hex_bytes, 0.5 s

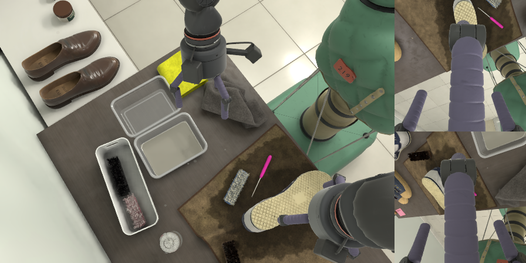R 24 674 250, 8 87 -48, -58 43 69, 102. L 202 600 16, 0 100 0, -57 0 82, 102. Camera 1706, 0 96 27, 100 0 0

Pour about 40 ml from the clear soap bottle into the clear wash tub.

AE1773D2EBEDA057AC0008007FF800800800800000
